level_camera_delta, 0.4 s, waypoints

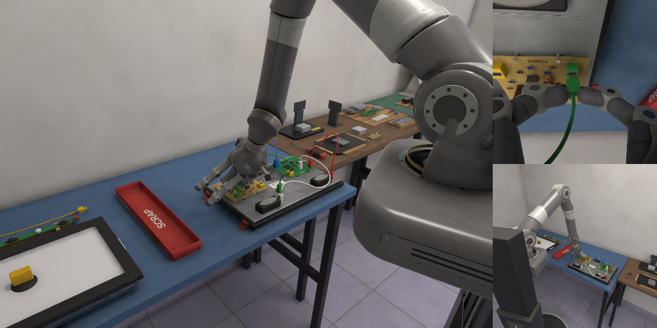R -15 565 927, -28 92 27, -77 -5 -63, 9, tips 0 -19 158, 30 127 155, 0 13 160, -30 126 155. Base. Camera 1447, 1 46 89, 100 -3 0

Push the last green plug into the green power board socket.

R497509503500500500491t500519488i500500500m500469478r500500500 B500500500
